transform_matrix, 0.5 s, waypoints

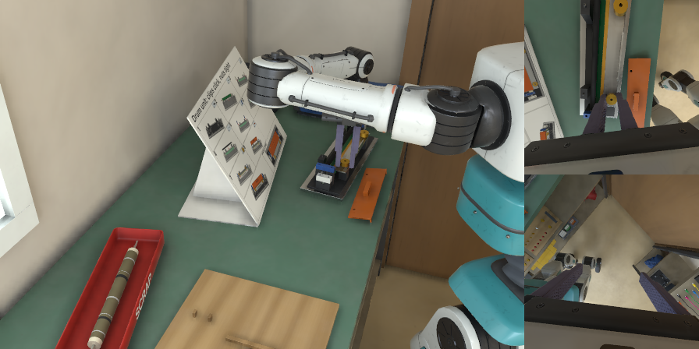R 290 -331 321, 0 0 -100, 0 -100 0, 128. L 414 233 67, 0 0 -100, -46 -89 0, 22. Base. Camera -620 752 782, 80 -24 -55, -28 -96 1
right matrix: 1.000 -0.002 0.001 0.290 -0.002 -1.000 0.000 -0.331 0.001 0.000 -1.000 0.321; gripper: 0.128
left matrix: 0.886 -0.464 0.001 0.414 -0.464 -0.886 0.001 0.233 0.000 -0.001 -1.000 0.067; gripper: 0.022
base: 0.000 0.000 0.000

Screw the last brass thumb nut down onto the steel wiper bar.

right matrix: 1.000 -0.002 0.000 0.290 -0.002 -1.000 0.000 -0.331 0.000 0.000 -1.000 0.321
left matrix: 0.029 -1.000 0.001 0.413 -1.000 -0.029 0.003 0.232 -0.003 -0.001 -1.000 0.066; gripper: 0.000
